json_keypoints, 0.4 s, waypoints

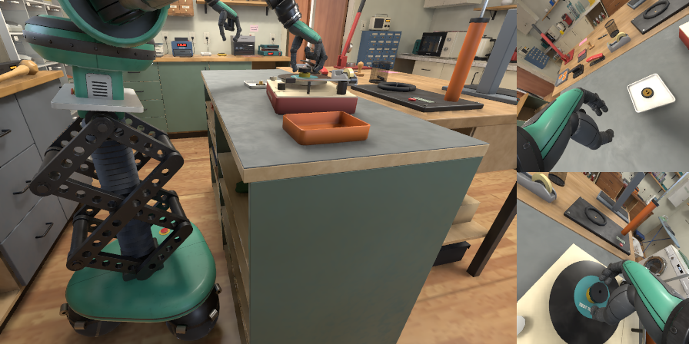R 577 -145 967, 0 2 -100, 90 -43 -1, 52, tips 15 13 124, 24 80 125, 7 80 125, -10 40 66, -21 39 60. L 500 297 1049, -1 0 -100, -100 0 1, 35, tips 15 -22 124, 24 -72 125, 6 -72 125, -10 -40 66, -21 -39 60. Base. Camera 18 -861 1057, 42 78 -47, 88 -47 1
{"right": {"points": [576.8, -147.2, 1087.4, 544.1, -129.7, 967.8, 609.1, -161.0, 967.2], "thumb": [14.8, 13.3, 123.9], "index": [23.8, 80.4, 124.9], "middle": [6.7, 80.4, 124.9], "ring": [-9.6, 40.3, 66.0], "little": [-21.2, 38.8, 59.7]}, "left": {"points": [500.7, 297.4, 1169.4, 472.1, 297.1, 1049.6, 527.1, 297.1, 1049.1], "thumb": [15.3, -21.9, 124.1], "index": [23.6, -71.5, 125.3], "middle": [5.8, -72.1, 125.1], "ring": [-9.9, -40.1, 66.3], "little": [-21.4, -39.1, 59.6]}, "base": [0.0, 0.0, 0.000]}

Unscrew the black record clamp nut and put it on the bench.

{"right": {"points": [577.1, -145.3, 1087.1, 567.5, -109.9, 967.3, 587.2, -179.2, 966.9], "thumb": [14.9, 13.3, 123.9], "index": [24.0, 80.9, 125.1], "middle": [6.7, 80.6, 125.0], "ring": [-9.6, 40.4, 65.1], "little": [-20.9, 38.6, 59.9]}, "left": {"points": [501.0, 297.7, 1168.7, 472.2, 297.4, 1049.0, 527.3, 297.4, 1048.4], "thumb": [15.4, -21.7, 124.1], "index": [23.5, -71.3, 125.4], "middle": [5.8, -72.3, 125.2], "ring": [-9.9, -40.1, 66.5], "little": [-21.1, -38.9, 60.1]}, "base": [-0.2, 0.0, 0.000]}
